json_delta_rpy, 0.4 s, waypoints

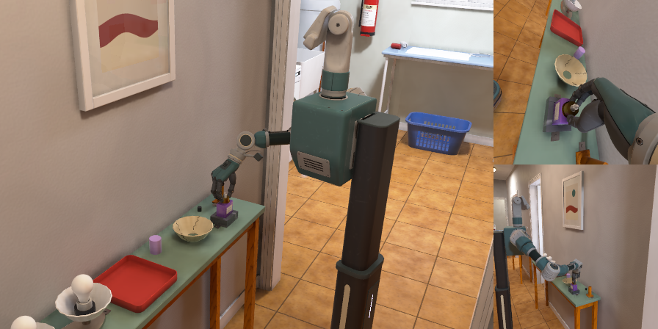R 500 -73 902, -1 0 -100, 23 97 0, 24, tips 14 26 124, 25 66 126, 6 64 125, -10 40 60, -21 40 55. Base. Camera -619 1263 1787, 56 -73 -40, -78 -62 4

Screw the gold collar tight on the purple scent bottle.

{"arm": {"position": {"x": -0.1, "y": -0.8, "z": -0.2}, "rotation": {"roll": 0.0, "pitch": -0.2, "yaw": -46.1}, "grip": 0.10, "thumb": {"thumb_x": 2.7, "thumb_y": 16.5, "thumb_z": -4.5}, "index": {"index_x": -1.7, "index_y": -8.5, "index_z": -2.4}, "middle": {"middle_x": -0.2, "middle_y": -8.2, "middle_z": -3.1}, "ring": {"ring_x": 0.0, "ring_y": 0.5, "ring_z": -2.6}, "little": {"little_x": -0.1, "little_y": 1.0, "little_z": -2.4}}}
